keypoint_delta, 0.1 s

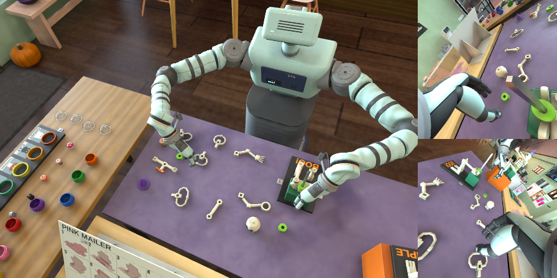R -141 943 553, -1 100 0, 72 0 -70, 21, tips 13 22 105, 18 56 106, 4 56 106. L 258 945 374, 0 100 0, 86 0 51, 37, tips 13 -15 105, 17 -65 106, 3 -65 105. Base. Camera 1098, -6 82 56, 100 7 0

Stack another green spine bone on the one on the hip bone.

R499500501497500503504500496t500500500i500500500m500500500 L499499501504501502497501497t499500500i500499499m500500501 B501503500
